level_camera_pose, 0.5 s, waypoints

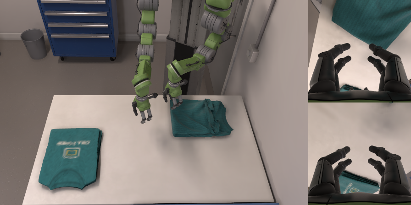R -30 1188 949, 1 100 0, 53 0 -85, 44, tips 18 -30 147, 18 30 147, -18 30 147, -18 -30 147. L 135 1191 1052, 0 100 0, 53 0 -85, 44, tips 19 30 147, 18 -30 147, -18 -30 147, -18 30 147. Base. Camera 1336, 2 75 66, 100 -3 0
R492797487501600500553500415044t500500500i500500500m500500500r500500500 L534798513500600500553500415044t500500500i500500500m500500500r500500500 B500500500

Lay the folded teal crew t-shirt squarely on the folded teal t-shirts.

R507801518517598500589484457044 L535802496515599500589486457044
